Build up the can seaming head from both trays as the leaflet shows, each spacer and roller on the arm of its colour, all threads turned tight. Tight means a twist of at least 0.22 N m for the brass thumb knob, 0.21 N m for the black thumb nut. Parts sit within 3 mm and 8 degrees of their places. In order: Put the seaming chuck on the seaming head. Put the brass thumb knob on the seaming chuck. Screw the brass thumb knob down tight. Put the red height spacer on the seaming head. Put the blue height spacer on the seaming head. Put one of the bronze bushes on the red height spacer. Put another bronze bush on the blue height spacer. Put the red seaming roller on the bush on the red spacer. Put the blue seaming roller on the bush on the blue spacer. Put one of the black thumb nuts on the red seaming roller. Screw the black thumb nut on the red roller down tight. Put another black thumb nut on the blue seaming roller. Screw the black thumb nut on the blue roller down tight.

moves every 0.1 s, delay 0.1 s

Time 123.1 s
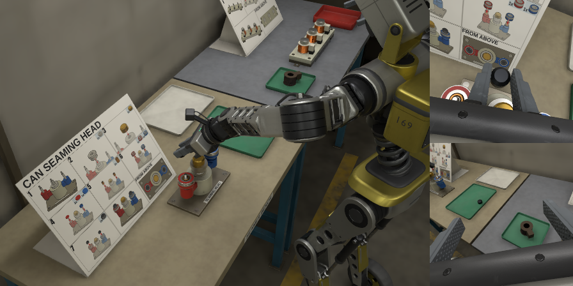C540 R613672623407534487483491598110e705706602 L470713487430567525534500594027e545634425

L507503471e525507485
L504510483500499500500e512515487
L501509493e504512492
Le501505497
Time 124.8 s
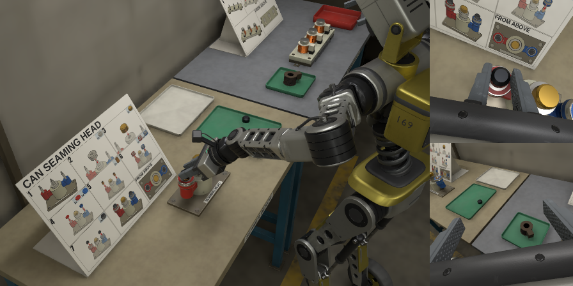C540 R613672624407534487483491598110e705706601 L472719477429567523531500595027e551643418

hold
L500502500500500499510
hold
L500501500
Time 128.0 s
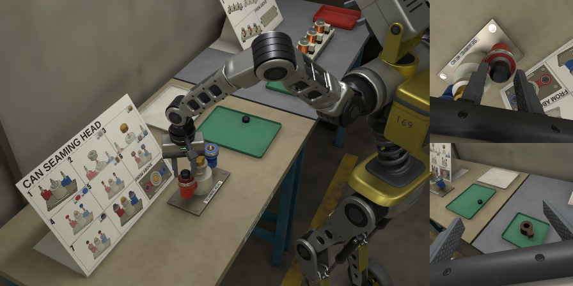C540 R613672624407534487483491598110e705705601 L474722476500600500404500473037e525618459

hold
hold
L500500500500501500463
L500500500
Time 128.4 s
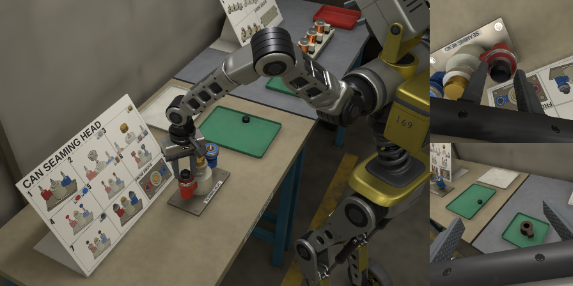C540 R613672623407534487483491598110e705705601 L474722476500600500407500462037e525618460

hold
L498500499500500501500
L499500499500510501500
L499500499500531500500
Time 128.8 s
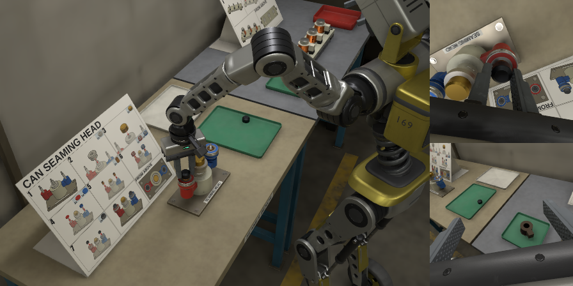C540 R613672624407534487483491598110e705705601 L474722476500600500407500464027e525618459

L499500500500547500500
L499500499500552501500
L499500499500553501500
L498500499500553500500
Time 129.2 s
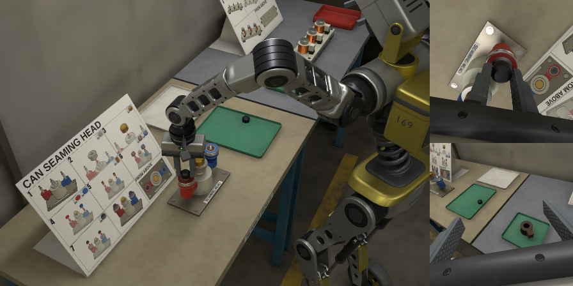C540 R613672624407534487483491598110e705705601 L475722476500600500405500530027e526623450

L498501500500553501500
L498501500500554501500
L498501500500554501500
L498501500500553501500
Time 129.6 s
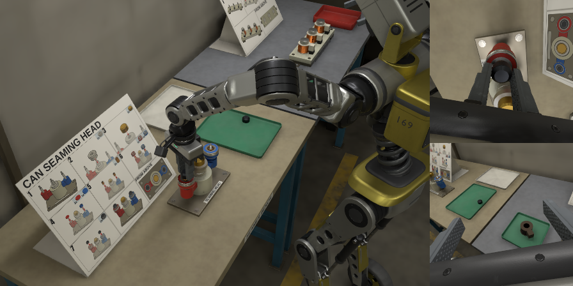C540 R613672623407534487483491598110e705705601 L475722476501600500455500589027e526629443

L498501500500553501500
L498501500500554501500
L498501500500554501500
L498501501500553501500
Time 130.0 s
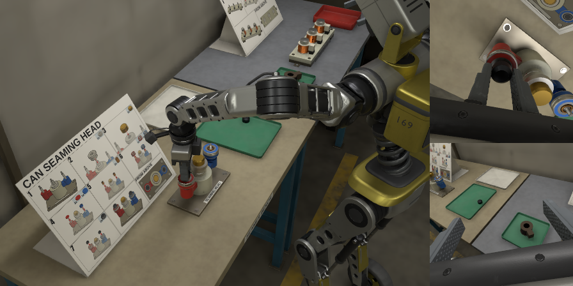C540 R613672623407534487483491598110e705706601 L475722476501600500532500595027e527635438

L498501501500553501500
L498501501500554500500
L499501501500554500500
L499501502501553501500
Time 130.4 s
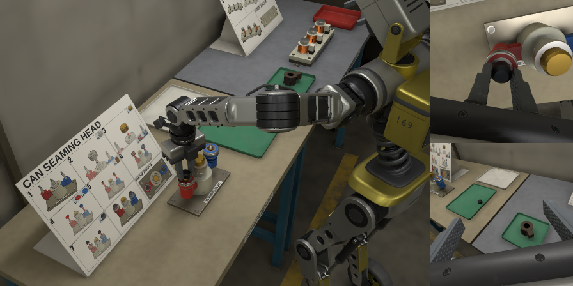C540 R613672623407534487483491598110e705706601 L474722476501600499590500543027e527639435

L499501502501553500500
L499501502501554500500
L499501502501554500500
L500501502500554500500
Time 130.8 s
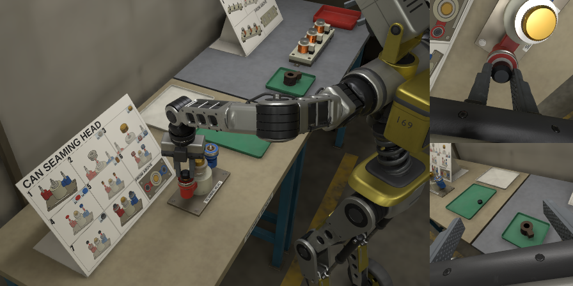C540 R613672623407534487483491598110e705705601 L474722476500600499594500466027e527643432

L500501502500553500500
L500501502501553500500
L500501501501554500500
L500501501500554500500
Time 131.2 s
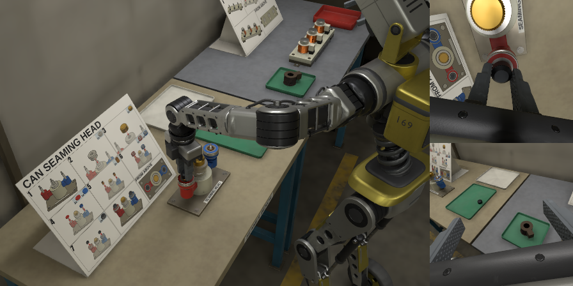C540 R613672623407534487483491598110e705705601 L474722476500600500542500409027e527645431

L501501501500543500500
L501501501500522500500
hold
hold
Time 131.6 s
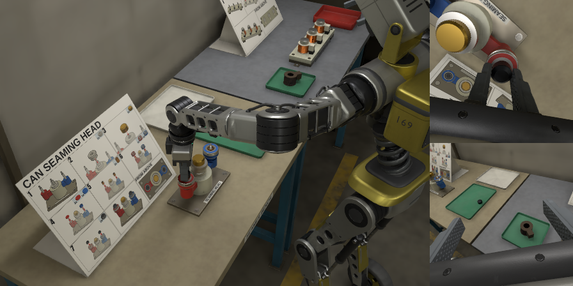C540 R613672623407534487483491598110e705705601 L474722476499600500493500400027e527647431

L501501501500500500510
L501501501500500500509
L500501500
hold
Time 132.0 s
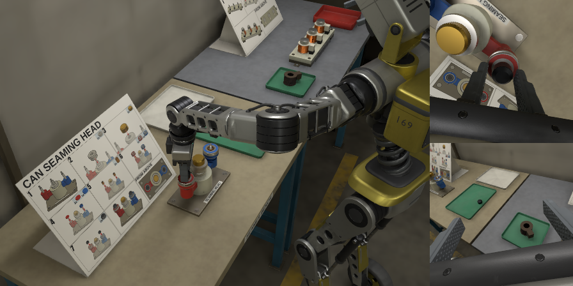C540 R613672624407534487483491598110e705705601 L474722476499600500493500400036e527647431

L500500499500497500500
L500500500500479500500
L500500500500458499500
L500499500500448500500
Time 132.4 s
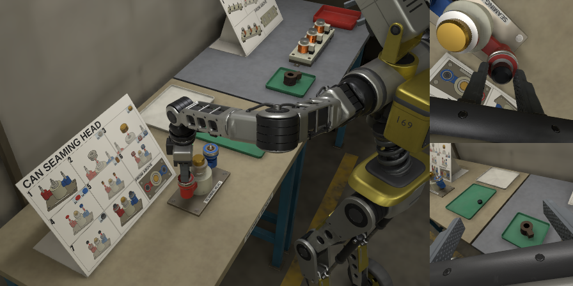C540 R613672623407534487483491598110e705705601 L474722476500600500515500401036e527646431

L500499500500446500500
L500500500501446500500
L499500500501445500500
L500499500500445500500
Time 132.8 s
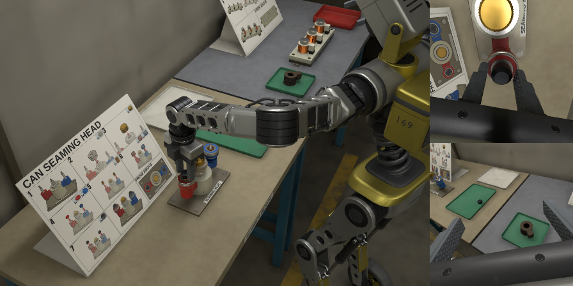C540 R613672623407534487483491598110e705705601 L474722476500600500582500442036e527643432

L500500500500446500500
L500500500500446500500
L499499500500446500500e500495503
L500500500500446500500
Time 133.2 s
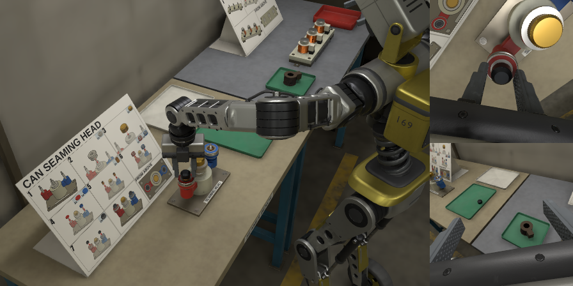C540 R613672623407534487483491598110e705705601 L474722476500600500599500511036e527640434

L500500500500445500500
L500500500500445500500
L500499500500446500500
L500500500500446500500
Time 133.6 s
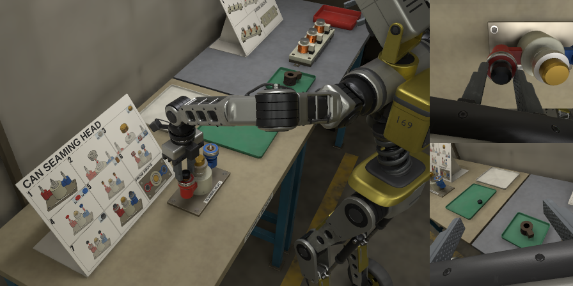C540 R613672623407534487483491598110e705705601 L474722476500600500551500586036e526636437

L500500500500446500500
L500500500501446500500
L500499500500446500500
L500500500500445500500
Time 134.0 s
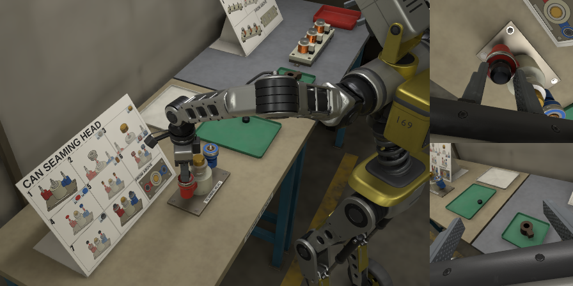C540 R613672623407534487483491598110e705705601 L474722476500600500473500596036e526630442

L500500501500445500500
L500499500500446500500
L500499500500446500500
L500500500500446500500
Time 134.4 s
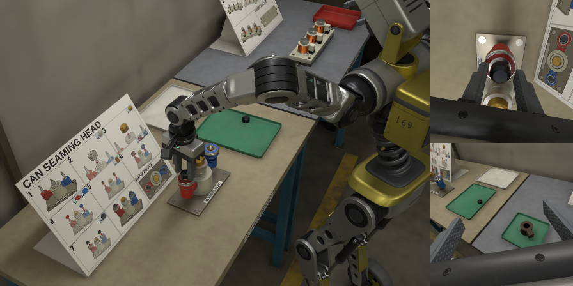C540 R613672623407534487483491598110e705705601 L474722476500600500411500546036e526624449

L500500499500446500500
L499499499501446501500
L499499500501448501500
L500500501500466500500
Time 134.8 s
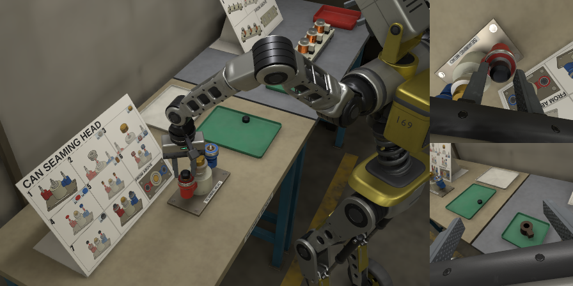C540 R613672623407534487483491598110e705705601 L474722476499600500406500466036e526618459

hold
hold
L500500499501500500464
hold
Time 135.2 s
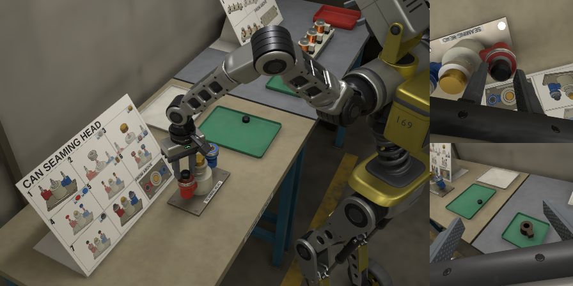C540 R613672623407534487483491598110e705705601 L474722476500600500415500448036e525618461

hold
hold
L499500499499503500500
L499500499499521500500
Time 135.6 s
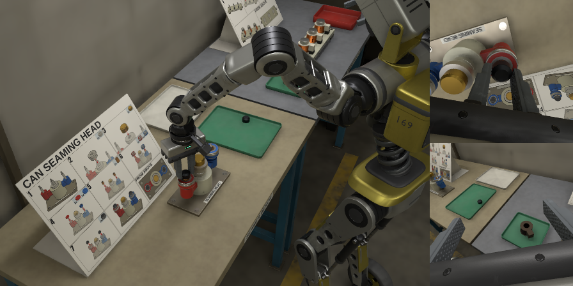C540 R613672624407534487483491598110e705705601 L474722476500600501415500448027e525618460

L499500499500543500500
L499500499500553500500
L499500499500556501500
L499500499499556501500
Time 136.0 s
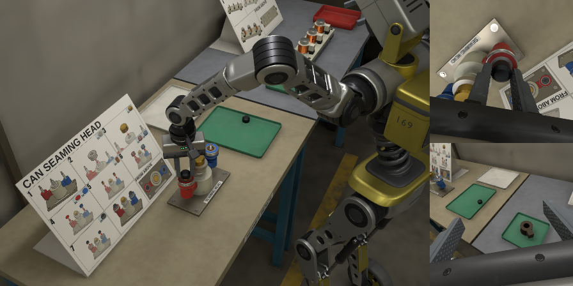C540 R613672624407534487483491598110e705705601 L475722476500600500400500507027e526622452

L499501499499556500500
L498501499500556500500
L498501499500556500500
L498501500500556501500
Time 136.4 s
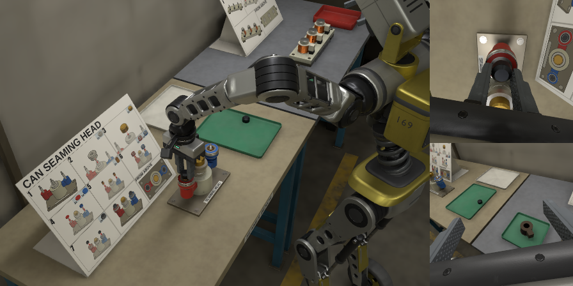C540 R613672624407534487483491598110e705705601 L475722476501600500438500578027e526629443

L498501500500556501500
L498501500500556501500
L498501500500555501500
L498501501500555501500
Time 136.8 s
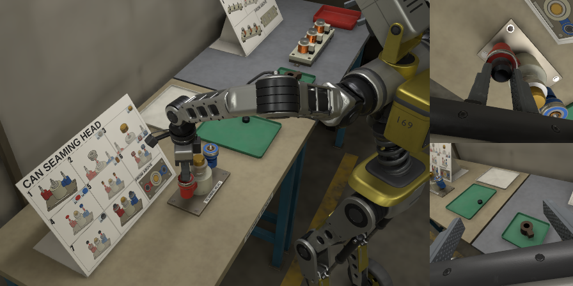C540 R613672623407534487483491598110e705706601 L475722476501600500516500599027e527634438

L498501501500556501500
L498501501500556501500
L498501501500556500500
L498501502501556500500
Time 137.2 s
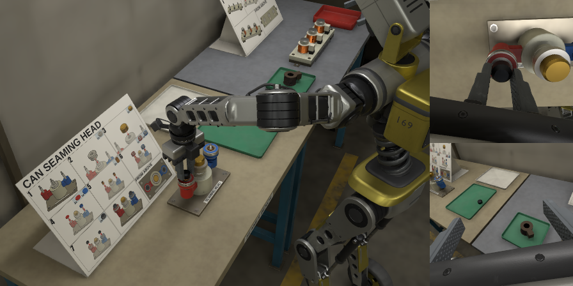C540 R613672623407534487483491598110e705706601 L474722476500600499583500556027e527639435

L499501502501556500500
L499501502501556500500
L499501502501556500500
L500501502501556500500
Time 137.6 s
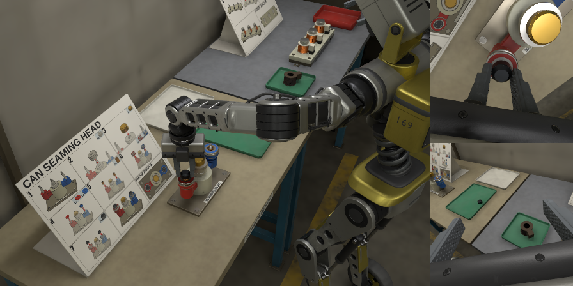C540 R613672623407534487483491598110e705706601 L474722476500600499597500476027e527643432

L500501502501556500500
L500501502500556500500
L500501502500556500500
L501501502500556500500
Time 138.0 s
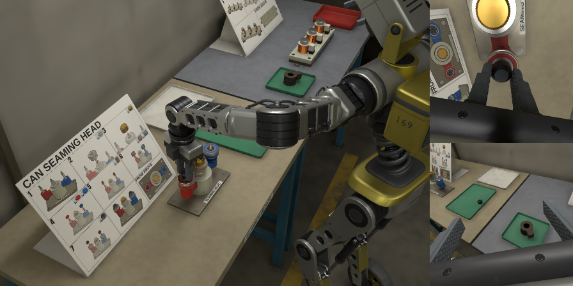C540 R613672623407534487483491598110e705705601 L474722476500600499548500412027e527646431

L501501501500556500500
L501502501500556500500
L501502501500553500500
L501502501500535499500
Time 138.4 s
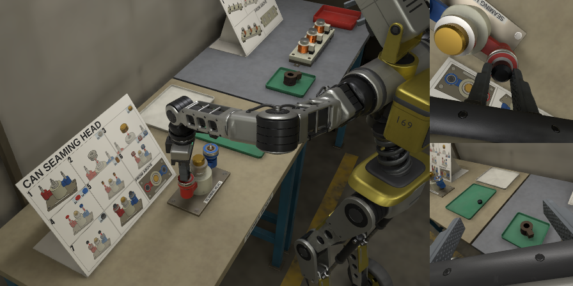C540 R613672623407534487483491598110e705705601 L474722476499600500468500405027e527648430

hold
hold
hold
L501501500500500500510
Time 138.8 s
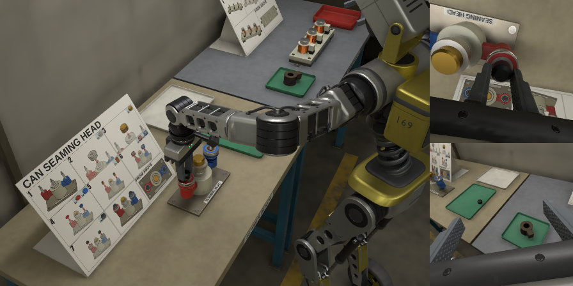C540 R613672623407534487483491598110e705705601 L474722476500600500449500414027e527648430

L501501500500500500509
hold
hold
L500500500500490500500
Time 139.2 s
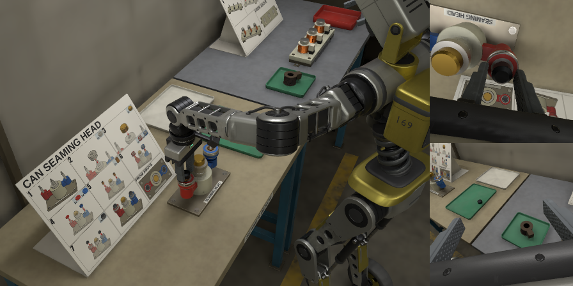C540 R613672623407534487483491598110e705706601 L474722476500600500449500414036e527648430

L500500500500468500500
L500500500500451500500
L500500500500446500500
L499500500501446500500
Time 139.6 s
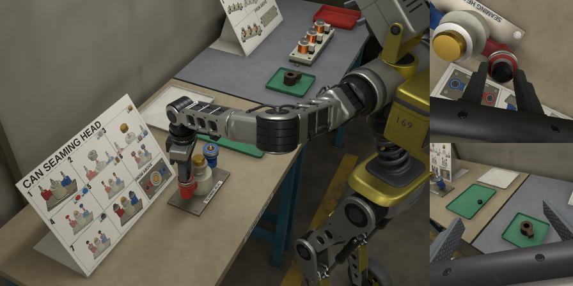C540 R613672623407534487483491598110e705705601 L474722476500600500498500400036e527646431

L500500500501445500500
L500500500500445500500
L500500500500445500500e499497502
L500500500500445500500
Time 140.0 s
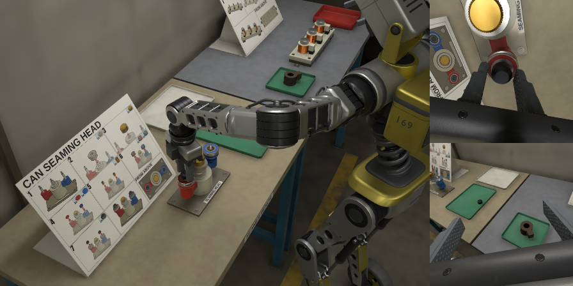C540 R613672623407534487483491598110e705705601 L474722476500600500572500431036e527644432

L500500500500445500500
L500500500500445500500
L500500500501445500500
L500500500501445500500
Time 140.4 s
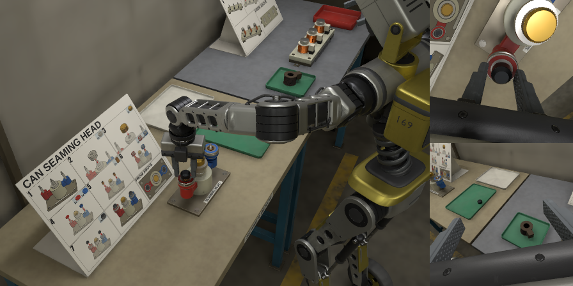C540 R613672624407534487483491598110e705705601 L474722476500600500600500507036e527641433

L499499500500446500500
L500499500500446500500
L500500500500445500500
L500500500500445500500
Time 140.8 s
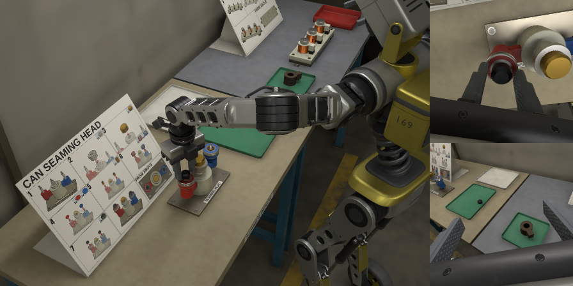C540 R613672623407534487483491598110e705705601 L474722476500600500563500578036e526637436

L500500500500445500500
L500500500500445500500
L500500500500445500500
L500500500500445500500
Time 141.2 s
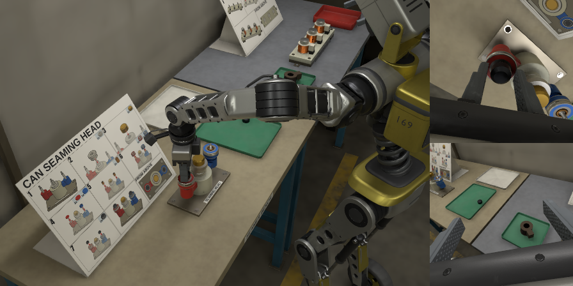C540 R613672623407534487483491598110e705705601 L474722476500600500485500599036e526632440

L500500500501446500500
L500500500501446500500
L500500500500445500500
L500499500500445500500
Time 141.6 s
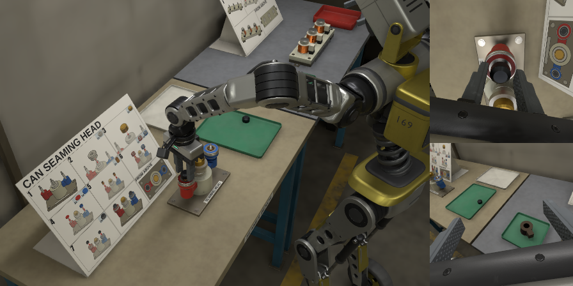C540 R613672623407534487483491598110e705705601 L474722476500600500417500556036e526626447

L500499500500445500500
L500500500500445500500
L499500500500446500500
L499500500501456500500
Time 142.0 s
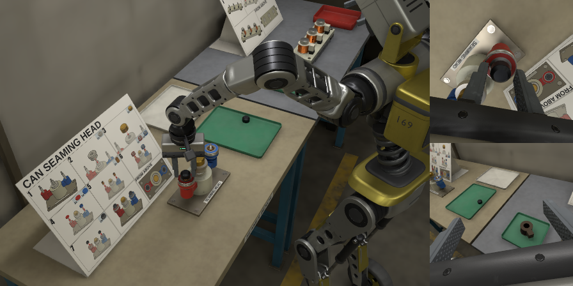C540 R613672623407534487483491598110e705705601 L474722476500600500403500477036e525620457

L500500500501477500500
L500500500500494500500
hold
L500500500500501500464
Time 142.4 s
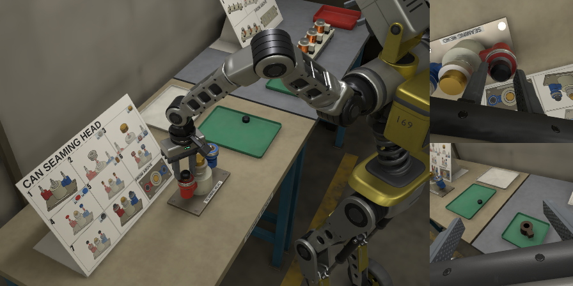C540 R613672623407534487483491598110e705705601 L474722476500600500414500448036e525618459

hold
hold
hold
L499500499500510500500
